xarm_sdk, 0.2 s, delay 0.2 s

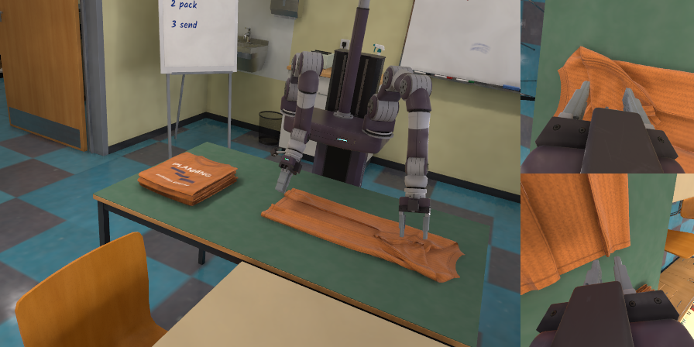R 426 -57 76, 56 -1 -83, 83 0 56, 26. L 478 453 89, 38 23 -90, 3 -97 -24, 63. Base. Camera 1861 522 820, -83 -39 -41, -46 88 10
right.set_servo_cartesian([426.3, -57.0, 76.2, 146.1, 0.4, 89.7])
right.set_gripper_position(234)
left.set_servo_cartesian([478.3, 452.6, 89.3, -165.1, -21.8, -4.1])
left.set_gripper_position(566)
base.move(0.0, 0.0, 0.0)

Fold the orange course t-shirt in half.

right.set_servo_cartesian([426.5, -56.9, 76.0, 146.1, 0.4, 89.7])
left.set_servo_cartesian([468.0, 443.1, 69.1, -172.3, -15.6, 8.8])
base.move(-0.1, 0.1, 0.0)
